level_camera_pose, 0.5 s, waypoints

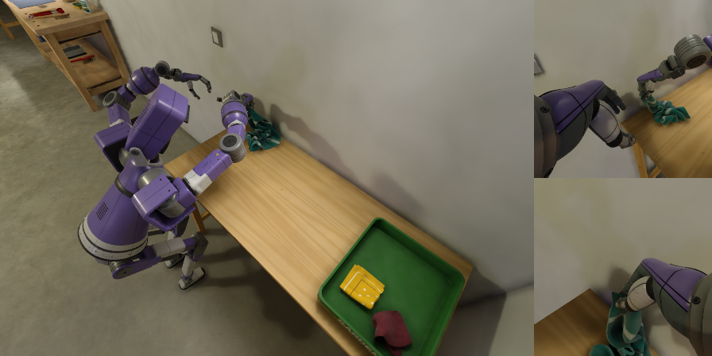R -86 821 1125, 13 95 27, 44 -30 85, 0, tips 15 38 125, 16 55 126, 4 49 126, -13 47 122. L -316 747 1146, 47 85 -23, -83 35 -43, 52, tips 15 -13 124, 21 -80 125, 4 -81 125, -13 -80 122. Base. Camera 1778, 3 79 61, 100 -3 0
R479705531513595527544470585000t500500500i500500500m500500500r500500500 L421687536547585477417535457052t500500500i500500500m500500500r500500500 B500500500

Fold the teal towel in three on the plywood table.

R479677519513591539530459586000t503530487i503481493m501490495 L422685536549583474418534453064t500506500i500494500m500494500r500494500 B501500500
